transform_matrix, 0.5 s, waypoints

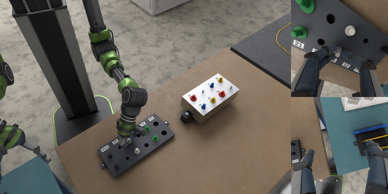R 645 -137 204, 53 2 -85, 14 -99 6, 126, tips 0 -75 146, 12 74 147, -12 74 147. L 578 227 40, 0 0 -100, 66 -75 0, 14, tips 0 16 145, 12 -15 146, -12 -15 146. Base. Camera 1017 153 896, -58 20 -79, 33 94 0
right matrix: 0.836 0.136 0.531 0.645 0.149 -0.989 0.019 -0.137 0.528 0.063 -0.847 0.204; gripper: 0.126; thumb: 0.000 -0.075 0.146; index: 0.012 0.074 0.147; middle: -0.012 0.074 0.147
left matrix: 0.751 0.660 0.000 0.578 0.660 -0.751 0.002 0.227 0.001 -0.001 -1.000 0.040; gripper: 0.014; thumb: 0.000 0.016 0.145; index: 0.012 -0.015 0.146; middle: -0.012 -0.015 0.146
base: 0.000 0.000 0.000

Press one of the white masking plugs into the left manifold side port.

right matrix: 0.836 0.136 0.531 0.645 0.149 -0.989 0.019 -0.137 0.528 0.064 -0.847 0.204
left matrix: 0.751 0.660 0.002 0.578 0.660 -0.751 0.003 0.227 0.003 -0.001 -1.000 0.038; gripper: 0.005; thumb: 0.000 0.012 0.145; index: 0.012 -0.010 0.147; middle: -0.012 -0.011 0.147
